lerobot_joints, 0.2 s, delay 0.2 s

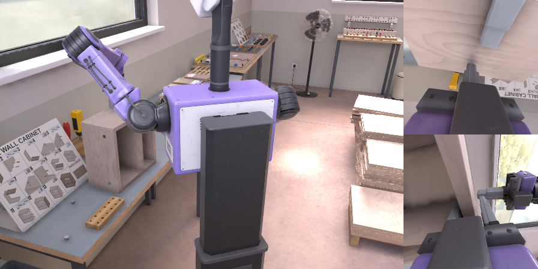R joints 49 -1 99 94 -43 50 152, 470 272 1091, 69 72 0, 0 0 100, 42. L joints 153 34 20 103 102 73 61, 531 317 1122, 16 16 -97, -75 66 -1, 0. Torso joints 826. Base. Camera -975 370 1663, 87 -26 -42, -29 -96 1
{"right_j1.pos": 48.8, "right_j2.pos": -1.2, "right_j3.pos": 98.8, "right_j4.pos": 93.7, "right_j5.pos": -43.2, "right_j6.pos": 49.7, "right_j7.pos": 152.1, "right_grip.pos": 45, "left_j1.pos": 152.7, "left_j2.pos": 34.4, "left_j3.pos": 19.9, "left_j4.pos": 102.9, "left_j5.pos": 101.8, "left_j6.pos": 72.9, "left_j7.pos": 61.1, "left_grip.pos": 0, "t1.pos": 826.3, "forward.pos": 0.0, "left.pos": 0.0, "turn_left.pos": 0.0}

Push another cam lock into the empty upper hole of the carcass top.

{"right_j1.pos": 48.7, "right_j2.pos": -1.3, "right_j3.pos": 98.6, "right_j4.pos": 93.5, "right_j5.pos": -43.2, "right_j6.pos": 50.1, "right_j7.pos": 151.9, "right_grip.pos": 45, "left_j1.pos": 154.4, "left_j2.pos": 34.2, "left_j3.pos": 20.4, "left_j4.pos": 101.7, "left_j5.pos": 102.6, "left_j6.pos": 75.8, "left_j7.pos": 58.5, "left_grip.pos": 0, "t1.pos": 827.9, "forward.pos": 0.2, "left.pos": 0.0, "turn_left.pos": 0.0}
